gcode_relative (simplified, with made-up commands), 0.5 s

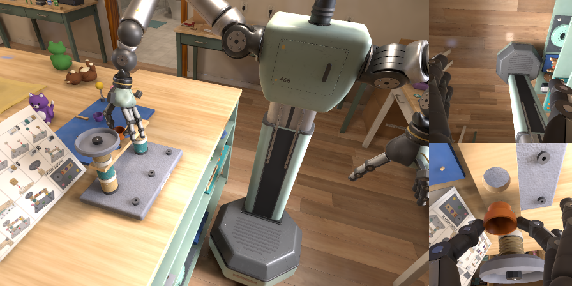R 383 -552 1056, 34 -3 -94, 8 100 0, 39, tips 0 -29 145, 23 81 144, 0 27 147, -23 77 145. L 414 251 1151, 0 0 -100, 0 -100 0, 126, tips 0 76 145, 23 -74 147, 0 -74 147, -23 -74 147. Base. Camera 980 -33 1611, -75 -22 -63, -33 94 7

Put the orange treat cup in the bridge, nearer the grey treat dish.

T1 G91 G1 X28.0 Y4.9 Z-12.2 A-0.4 B-0.2 C0.0 S23.9
T2 G91 G1 X0.5 Y0.2 Z-0.2
